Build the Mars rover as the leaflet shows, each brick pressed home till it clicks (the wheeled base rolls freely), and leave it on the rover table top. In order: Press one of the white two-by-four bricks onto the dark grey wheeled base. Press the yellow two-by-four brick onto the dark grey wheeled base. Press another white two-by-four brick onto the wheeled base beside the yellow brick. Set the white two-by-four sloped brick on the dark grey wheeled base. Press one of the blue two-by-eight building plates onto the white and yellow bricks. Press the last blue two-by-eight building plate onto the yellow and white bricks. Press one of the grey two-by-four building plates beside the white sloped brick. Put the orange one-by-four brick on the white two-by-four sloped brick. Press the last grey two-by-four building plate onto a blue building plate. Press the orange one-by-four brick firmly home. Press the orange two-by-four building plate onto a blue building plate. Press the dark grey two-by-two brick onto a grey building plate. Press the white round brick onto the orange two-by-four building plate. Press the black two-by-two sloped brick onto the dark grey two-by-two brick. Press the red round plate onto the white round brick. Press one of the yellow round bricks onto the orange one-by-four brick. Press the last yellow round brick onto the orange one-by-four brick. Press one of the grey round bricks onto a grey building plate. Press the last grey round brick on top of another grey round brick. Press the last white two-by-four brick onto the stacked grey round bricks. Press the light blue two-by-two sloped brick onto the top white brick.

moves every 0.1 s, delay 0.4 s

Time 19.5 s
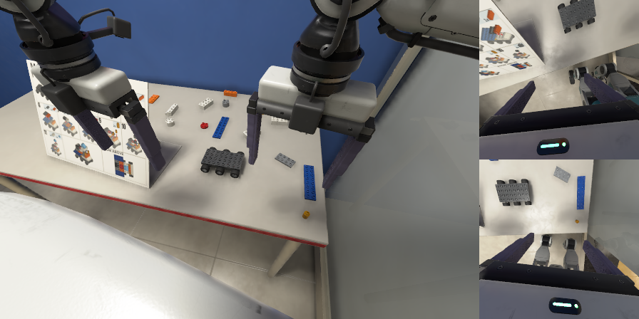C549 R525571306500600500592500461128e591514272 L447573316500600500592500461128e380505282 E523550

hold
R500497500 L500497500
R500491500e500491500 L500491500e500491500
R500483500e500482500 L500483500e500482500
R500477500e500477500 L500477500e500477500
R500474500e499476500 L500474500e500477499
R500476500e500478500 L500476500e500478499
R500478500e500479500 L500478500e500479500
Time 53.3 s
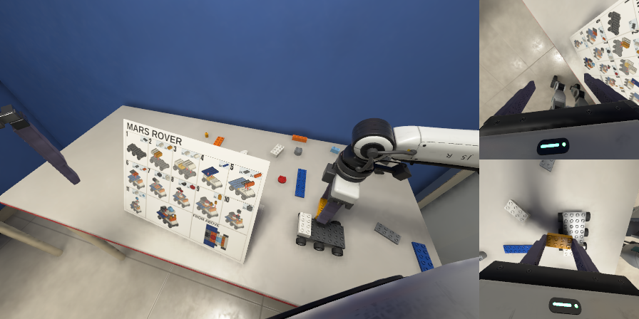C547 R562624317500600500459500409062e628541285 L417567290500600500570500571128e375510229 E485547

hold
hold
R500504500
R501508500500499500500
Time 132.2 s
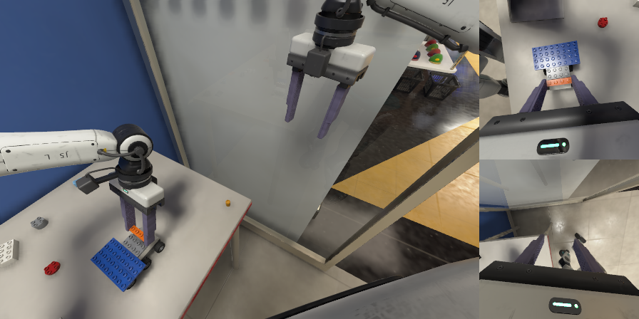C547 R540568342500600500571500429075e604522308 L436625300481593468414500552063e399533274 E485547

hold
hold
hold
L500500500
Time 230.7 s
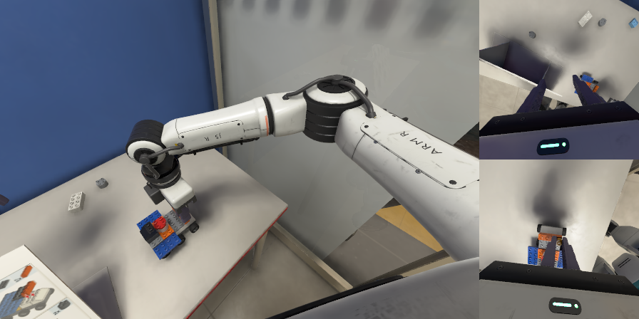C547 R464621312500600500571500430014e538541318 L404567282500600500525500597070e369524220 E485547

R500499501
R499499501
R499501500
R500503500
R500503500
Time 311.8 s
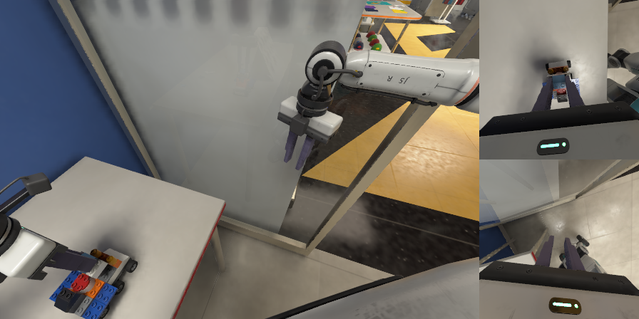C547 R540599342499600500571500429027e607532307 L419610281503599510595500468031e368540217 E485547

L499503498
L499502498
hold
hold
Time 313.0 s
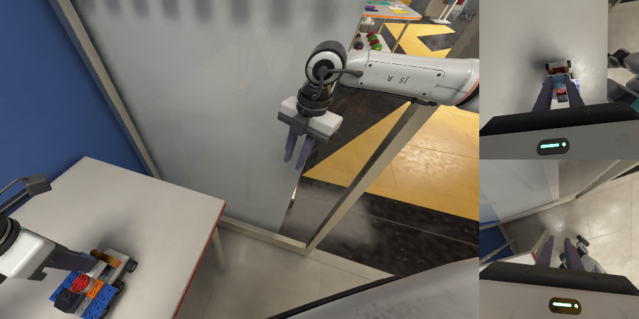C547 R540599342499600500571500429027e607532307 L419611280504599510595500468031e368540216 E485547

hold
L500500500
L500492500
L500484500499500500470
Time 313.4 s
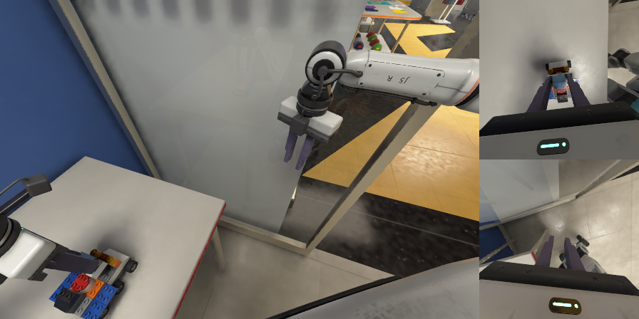C547 R540599342499600500571500429027e607532307 L419611280504599510595500468044e368540216 E485547

L500483499497500501500
L499487497495500502500
Re499500500 L499492497494500503500e501495514
L499497496494500502500
L499501497496500501500
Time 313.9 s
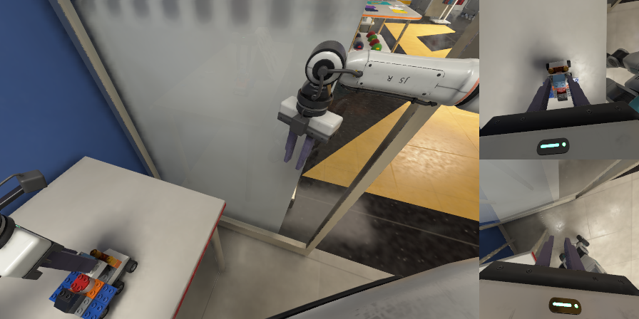C547 R540599342500600500571500429027e607532307 L419607280504599510595500468044e368539216 E485547

L500503499498500501500
L500504500
L500505500
L500505500
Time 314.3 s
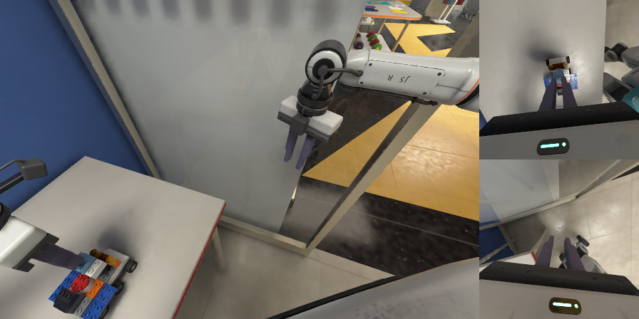C547 R540599342500600500571500429027e607532307 L419603279501600502595500468013e369537221 E485547

L500505500
L500506500
L500507500
L500510500
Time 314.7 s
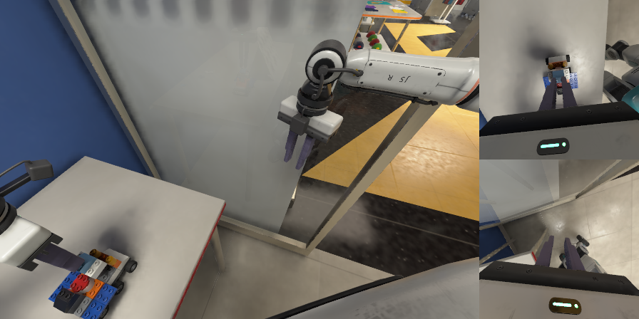C547 R540599342499600500571500429027e607532307 L419605278500600500595500468013e369538223 E485547

L499513499
L499514498
hold
L499508498
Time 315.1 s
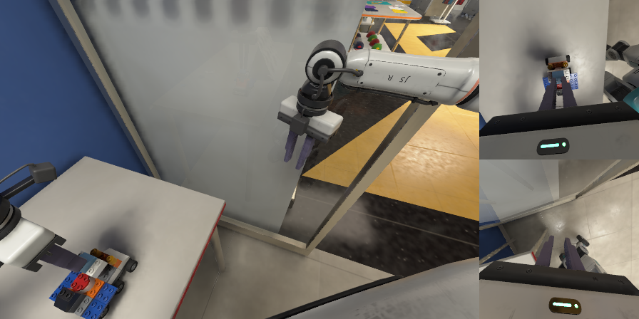C547 R540599342499600500571500429027e607532307 L419606279500600501595501468013e368538223 E485547

L499503497
L499501498
hold
hold
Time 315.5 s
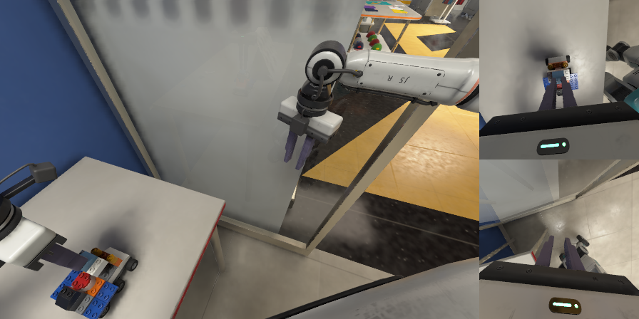C547 R540599342499600500571501429027e607532307 L419606280500600501595501468013e368539223 E485547

L500501500
hold
hold
hold
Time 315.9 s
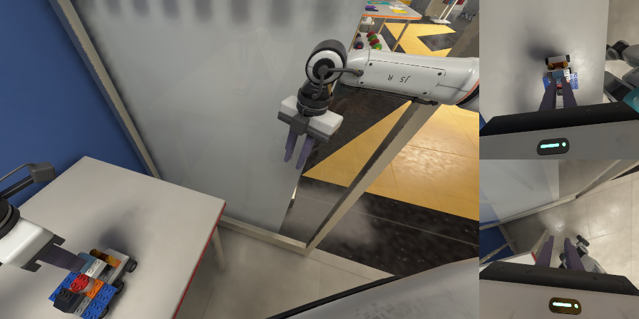C547 R540599342499600500571500429027e607532307 L419606279500600500595500468013e369538223 E485547

L500499500
L500488500
L499475499500500500530
L497464496
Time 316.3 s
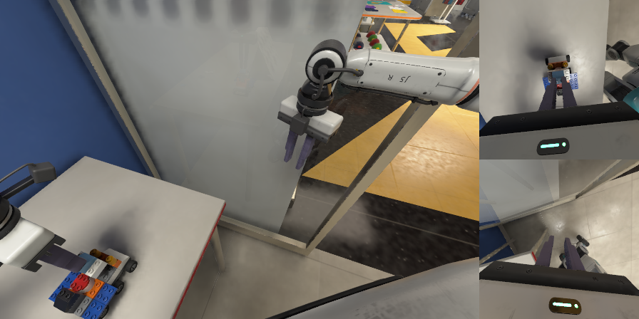C547 R540599342499600500571500429027e607532307 L419606279500600500595500468013e369538223 E485547

L493460492
L484467482
L477478474
L476490472
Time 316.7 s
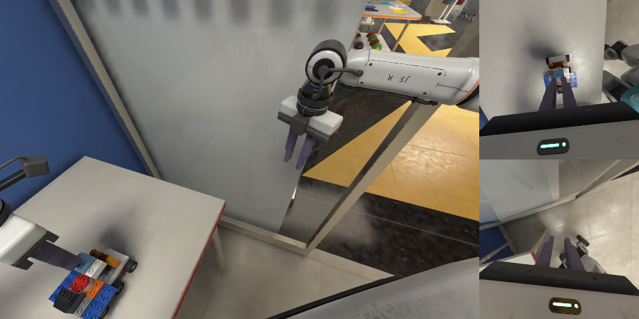C547 R540599342500600500571500429027e607532307 L419601278500600500595500468013e369537222 E485547

L480497477
L489500487
hold
hold
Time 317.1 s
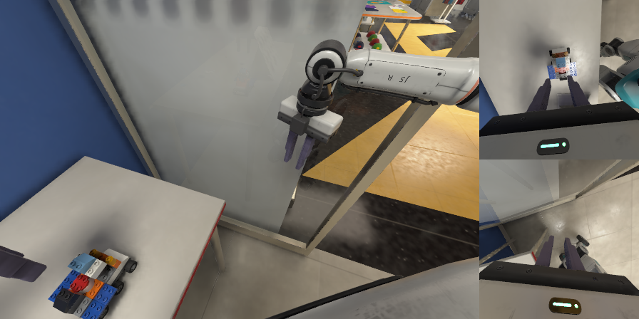C547 R540599342499600500571500429027e607532307 L413587271500600501595500468043e368534212 E485547

hold
L499500500
hold
hold
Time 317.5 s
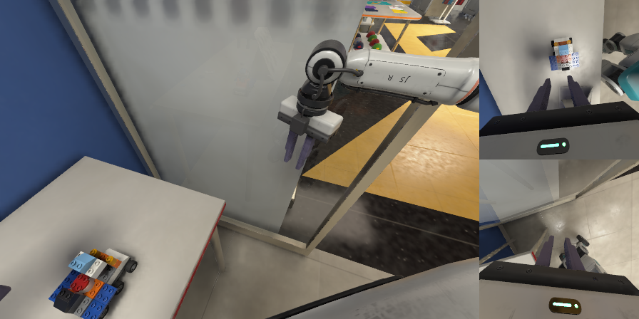C547 R540599342499600500571500429027e607532307 L407586265500600500595500468043e369534202 E485547

hold
hold
hold
hold
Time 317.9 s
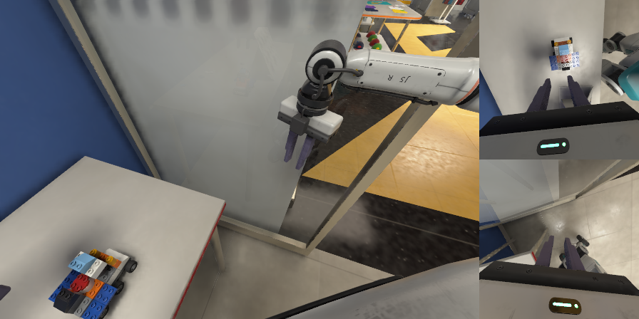C547 R540599342500600500571500429027e607532307 L407586265500600500595500468043e369534202 E485547

hold
hold
hold
hold
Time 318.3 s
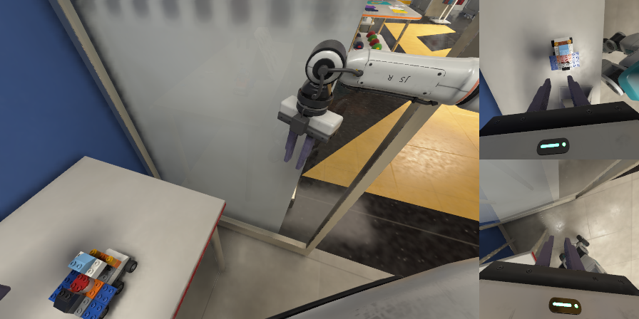C547 R540599342499600500571500429027e607532307 L407586265500600500595500468043e369534202 E485547

hold
hold
hold
hold
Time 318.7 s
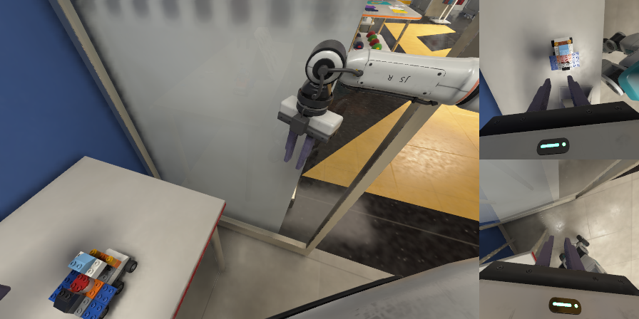C547 R540599342499600500571500429027e607532307 L407586265500600500595500468043e369534202 E485547

done
